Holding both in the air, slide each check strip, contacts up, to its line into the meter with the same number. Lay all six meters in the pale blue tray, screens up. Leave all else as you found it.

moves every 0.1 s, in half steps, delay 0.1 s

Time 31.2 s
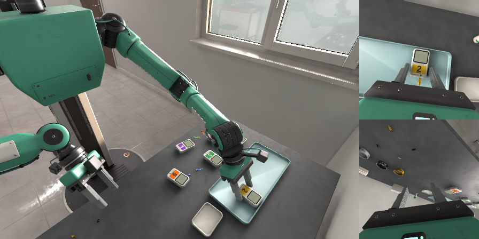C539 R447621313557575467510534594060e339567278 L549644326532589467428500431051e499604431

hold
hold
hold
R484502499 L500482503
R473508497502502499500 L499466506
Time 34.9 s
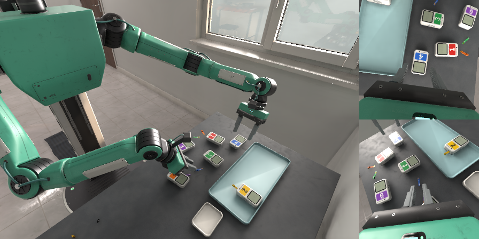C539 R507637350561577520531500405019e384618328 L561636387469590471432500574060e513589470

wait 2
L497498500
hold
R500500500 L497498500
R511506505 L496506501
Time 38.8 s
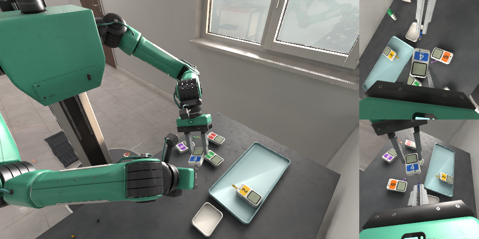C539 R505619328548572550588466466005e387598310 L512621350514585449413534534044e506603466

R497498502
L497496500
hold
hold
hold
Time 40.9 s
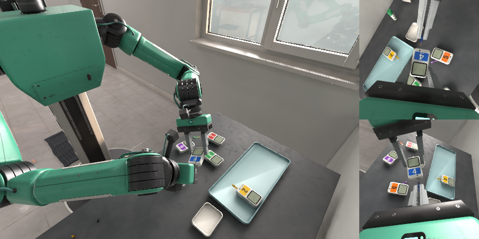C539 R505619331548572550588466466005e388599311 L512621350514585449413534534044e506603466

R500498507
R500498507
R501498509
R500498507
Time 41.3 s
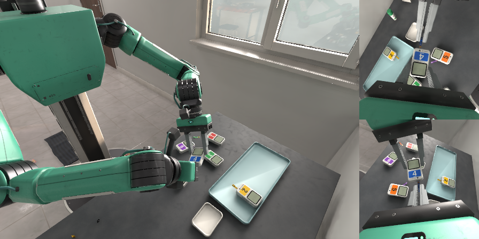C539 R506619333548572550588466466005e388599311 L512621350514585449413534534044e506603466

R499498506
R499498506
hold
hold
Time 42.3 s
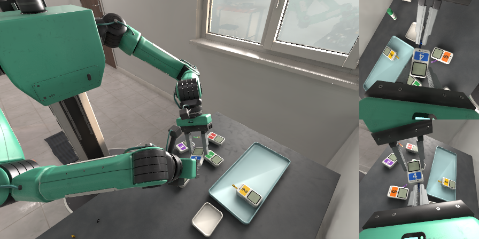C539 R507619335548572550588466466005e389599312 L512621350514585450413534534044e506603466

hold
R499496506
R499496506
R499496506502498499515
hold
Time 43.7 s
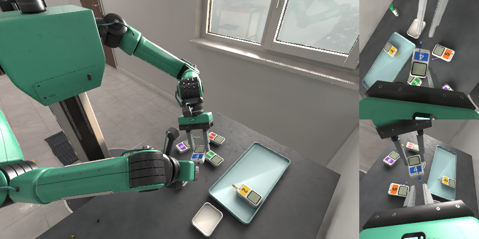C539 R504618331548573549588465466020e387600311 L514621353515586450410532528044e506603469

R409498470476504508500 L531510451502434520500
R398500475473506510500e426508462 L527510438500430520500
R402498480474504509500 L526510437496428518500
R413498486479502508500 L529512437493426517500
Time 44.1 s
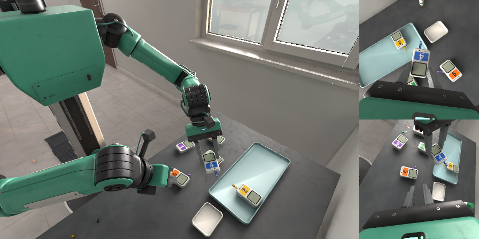C539 R486619323545582535588465469020e372601301 L521624344521589460403516484044e503606453

R433500489485502506500 L528514440489428515500e483496418
R455500493489502505500 L522526452491442511500e488492442
R473498497492500503500 L514534468493462507500e493494466
R487498499 L506532484495482504500e499494486
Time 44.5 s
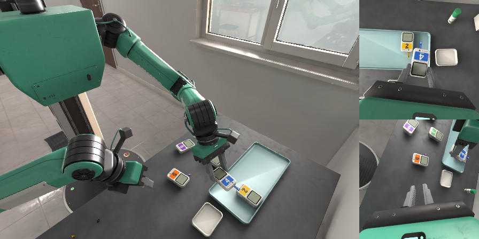C539 R471619320542588523589464472020e360601296 L527629332528591469422502437044e499607437

R493498500 L502520496497494500500e504494499
R496498501 L500510503e504496502
L500504503
hold
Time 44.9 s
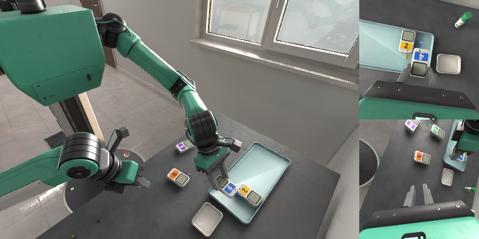C539 R469618320542588521589464473020e359600296 L528635329530590469428500430044e499606436

R498498501
hold
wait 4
R500498503
L500498503
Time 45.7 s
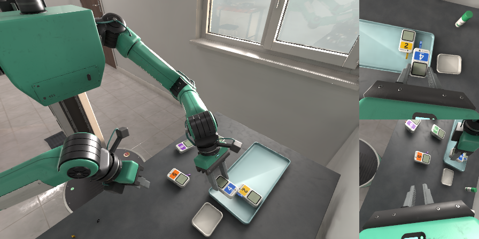C539 R469618320542588521589464473020e359600296 L529635329530591469428500431044e499606436

hold
L498498501
hold
L498500501
L500508500
L503520500
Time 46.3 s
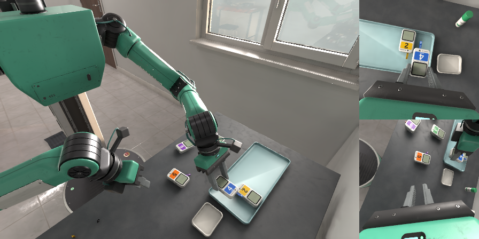C539 R469618320542588521589464473020e359600296 L529635329530590469428500431044e499606436

L503526500
L500528500
L498522501
L498516501
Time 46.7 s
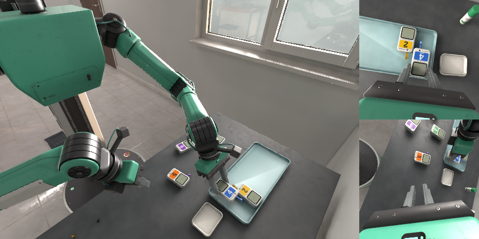C539 R469618320542588521589464473020e359600296 L529641329529591469428500431044e498607437

L498510501
hold
hold
L498504501501500502510
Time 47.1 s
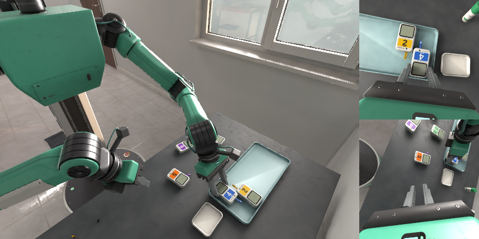C539 R469618320542588521589464473020e359600296 L529643329530590469428500431044e497608437

L498504501501500502507
hold
hold
L500498503
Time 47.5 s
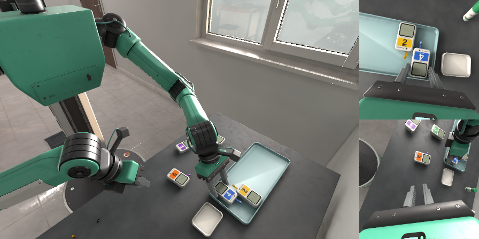C539 R469619320542588521589464473020e359600296 L529644329529591469428499431051e497608437

hold
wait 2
R504500505501510504500 L498484501
R509502509503520508500 L498466504
R518504514507534513500 L497446512
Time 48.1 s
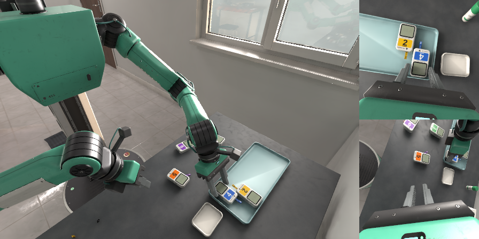C539 R470619321541589520589467468020e360600296 L529642329529591470428500431051e498608437

R524506520510548517500 L494432526502502499500
R529508523510558520500e557508531 L491438559504508499500
R533512525509566523500e564508538 L487460591507514500500
R535512529510570525500e569506541 L486480607507516500500
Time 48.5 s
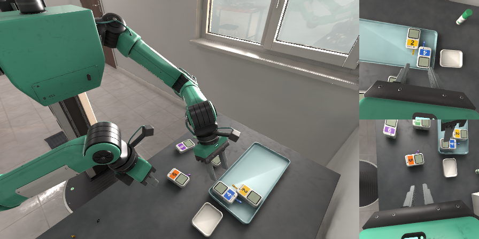C539 R476621324535593512573481434020e369601300 L528629339528591470425502434051e502605442

R534510527512572523536e572502545 L485492612506516501468
R533510525513570525500e571496547 L482500612506516501500
R530508525513568528500e570478538 L482500609506518501500
R532508524512568531500e571464533 L482500612504518502500
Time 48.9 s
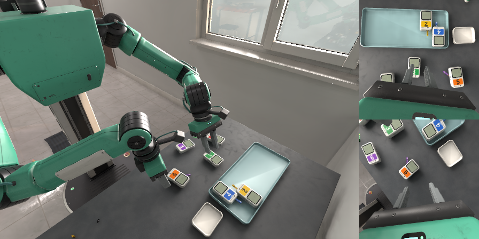C539 R484624330520598506530500405056e384602310 L525628363525592470418504444019e505604465

R531508522511566532500e569452527 L482500612500518503500
R528508522512564533500e571448533 L482502612497518502500e488466630
R527506520511562536500e570442536 L484502611497518502500e482450632
R528508522508562539500e574428541 L490506613495520504500e478426637
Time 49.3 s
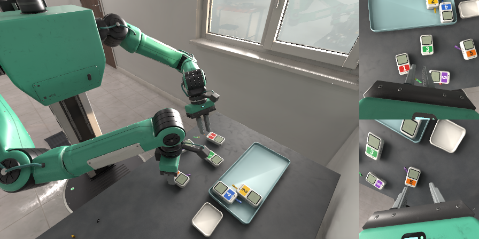C539 R491626335498599510479509403056e399592317 L521628387520592466411503455019e504598493

R527512520504556536500e572424549 L496512604494520502500e478408624
R521526515501544529500e558450557 L495526575496514501500
R512538506500530517500 L491540546497508502500
R504536502499514508500 L490538520
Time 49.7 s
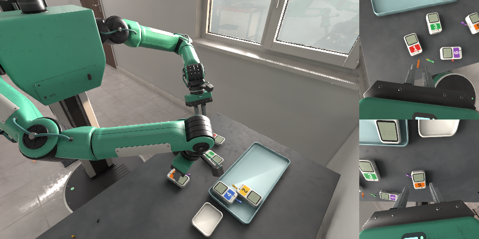C539 R497631340478596517442501418056e414579327 L521632407515591460406501466019e499580519

R497522500500504503500 L493524507
R497510500 L496512501
hold
R497500502 L498500501
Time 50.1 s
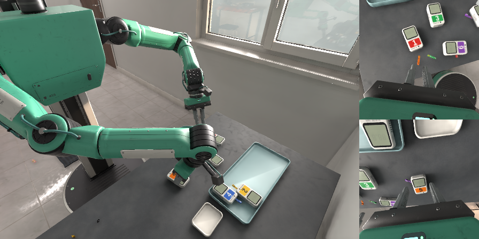C539 R497636339476595518439500421056e416579332 L520638408514591460406500467019e498578522

hold
hold
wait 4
R494496499 L496498498
hold
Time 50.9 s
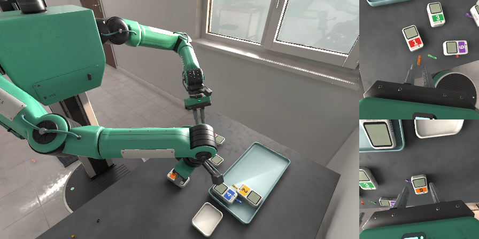C539 R497636340476596518439500421056e416579332 L520638408514591460406500467019e498578522

R494498499
hold
hold
hold
Le490526497
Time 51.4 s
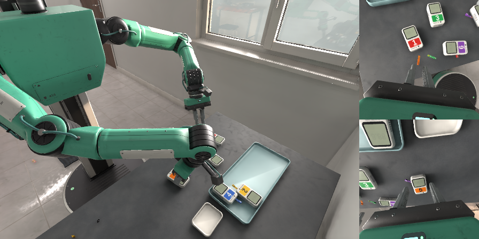C539 R497636339476596518439500421056e416579331 L520638408514591460406500467019e498579521

L497496500e478554496
Le470568492
L497498500e466574487
Le463578483
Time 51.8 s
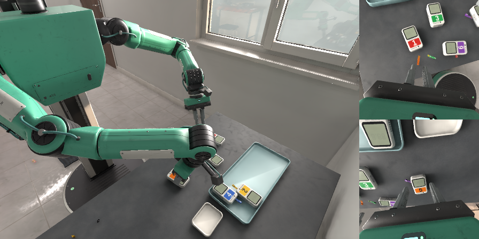C539 R497636339476596518439500421056e416579331 L520638408514591460406500467019e491592521

L499498498e459580478
L499496498e457580472
L497498500500500497500e454580464
L497498500e454576460
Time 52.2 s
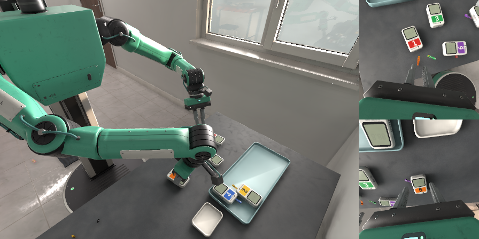C539 R497636339476596518439500421056e416579331 L520638408513591460406499467019e484605517

Le463560463
hold
hold
hold
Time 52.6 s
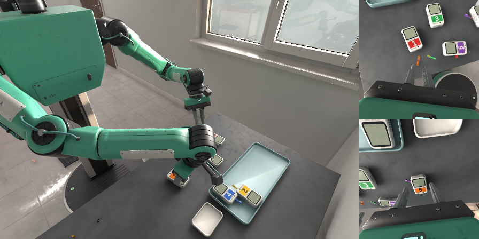C539 R497636339476596518439500421056e416579331 L519638408514590460405500467019e476617511

R496508501 L503506490500498500500
R494518502 L509514481500494500500
R496524501 L509520481
R496524501 L505520486500498500500
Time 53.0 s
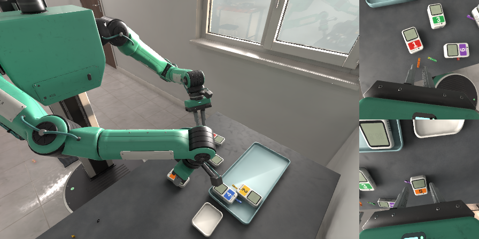C539 R497638340476596518439500421056e416580332 L521640406515591460406500465019e477618509

R495520504 L501518494500498500500
R497514502 L499512498e491510491
R497506500 L497506500
L497502500
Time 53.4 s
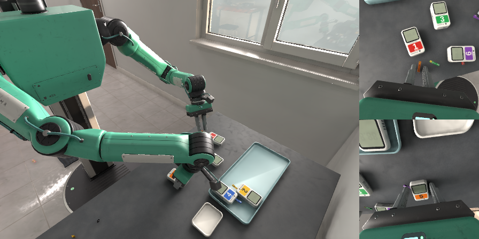C539 R497643340476595518439500421056e416581333 L522644404515591461407500464019e476620507

hold
hold
R496498501499500498474 L498498501500500500481
hold
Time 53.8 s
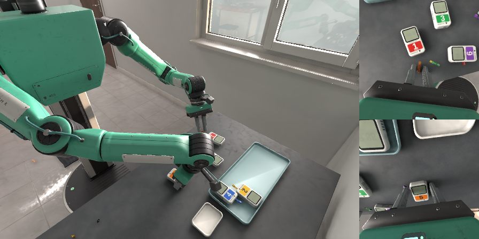C539 R497644340476596518439500421056e416581333 L522645404515591461407500464019e476620507

hold
hold
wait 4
R498500501
hold
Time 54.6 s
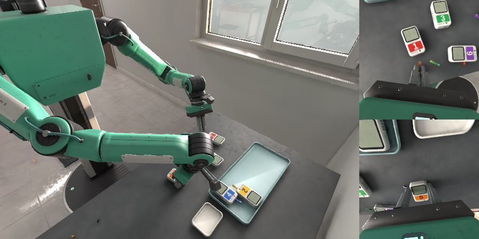C539 R497644340477596517439500421044e416582333 L522645404515591461407500464005e476620507

R498500501500500500500
hold
hold
R494484499 L497484500
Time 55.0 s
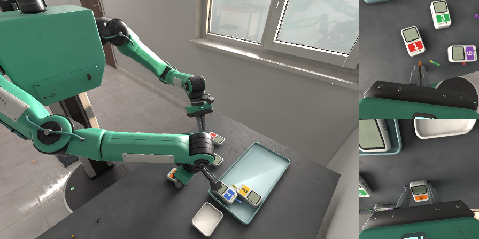C539 R497644340476596518440500420044e417581334 L522645404515591461407500464005e476620507

R496468501 L498468501
R500444507499504496500 L501448502502504496500
R508428519499512491500 L509430506505510494500
R525436541496532484500 L526422516511528485500
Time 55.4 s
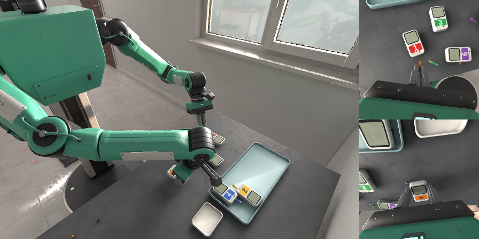C539 R497637340478596517438500421044e415580330 L522638404515591461406501465005e478618507

R542452566496550474500 L540422528517548473500e559432517
R551470577501558470500 L545428539524560468500e553422526
R556482581505560469500e495540521 L542432541525564467500e547414528
R557488582515562472500 L532446527525556472500e540430521
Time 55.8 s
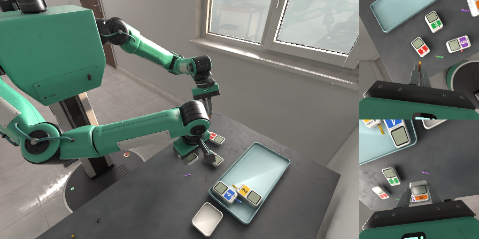C539 R506626353502598519417512446044e413583328 L530622410520592467402521499005e490603510

R558488584524562475500 L521460512519542479500e530454503
R560488587533562481500 L509478496511524487500
R560488587539560486500 L498494487
R552490576540550491500e512514543 L495500489
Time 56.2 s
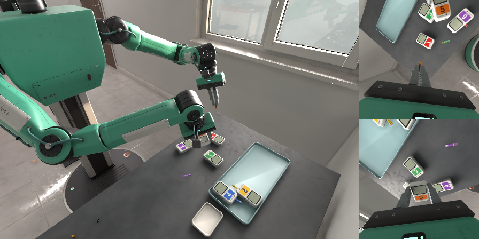C539 R520624372530591527406533493044e413592337 L536613413525593472412534533005e497592513

R541492560534538493500e510504527 L495500494
R524492537524524495500e507500517
R512494523516514498500e507496510
R505498511e507492503
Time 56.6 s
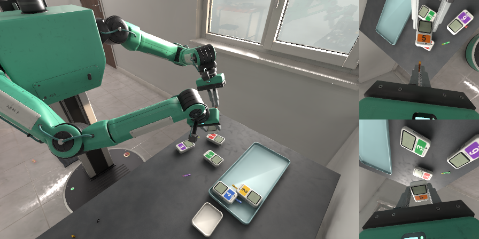C539 R529622385545581537411535530044e415594343 L535614411525593472412534533005e497593511

R501498504503502500500e506490498
R498496501
hold
hold
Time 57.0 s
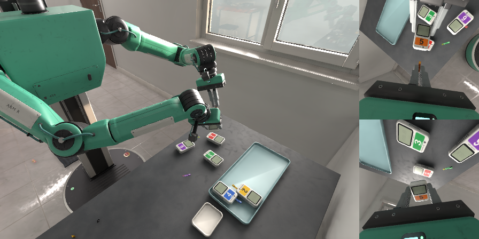C539 R530622387546580539412534534044e415593343 L535614411525593472412534533005e497593511

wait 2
L495500496
L495504494
L496504491
L496504491
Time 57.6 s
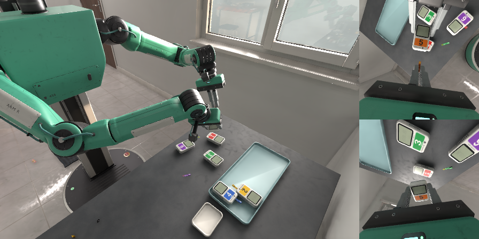C539 R530622387545580539412534533044e415593343 L535614411525593472412534533005e497594510

L494504492
L494502495
L495500496
hold
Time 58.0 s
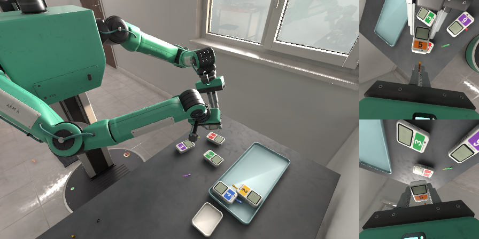C539 R530622387545580539412534533044e415593343 L535616409525593472412534533005e498595509

hold
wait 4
L496500491
L493502483
L493504480
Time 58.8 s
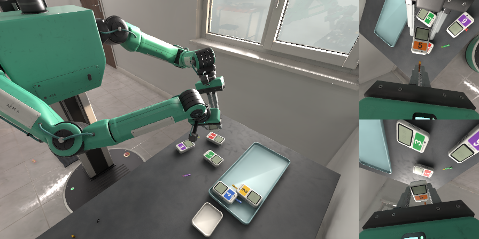C539 R530622387545580539412534533044e415593343 L534616408525593472412534533005e498596508

L493502480
L491502484
L493500490
L495498494
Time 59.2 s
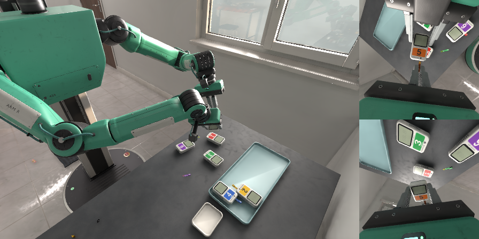C539 R530622387545580539412534533044e415593343 L533617404525593472412534533005e499598504

L495498494
hold
L496498498
hold
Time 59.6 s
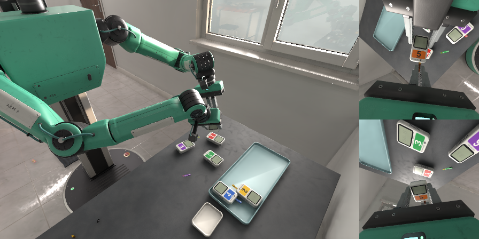C539 R530622387545580539412534533044e415593343 L533618403525593472412534533005e499599502

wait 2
L495500494
L495500489
L495500489
L494498492
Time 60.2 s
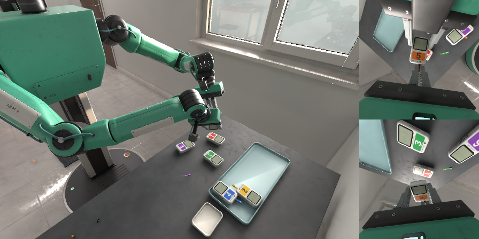C539 R530622387545580539412534533044e415593343 L533618401525593472412534533005e499599501

L495498494
hold
hold
L496498498498502501515
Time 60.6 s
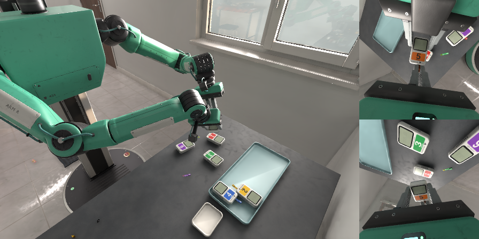C539 R530622386545580539412534533044e415593342 L533618401525593473412534533005e499600500

hold
hold
hold
hold
L497498500
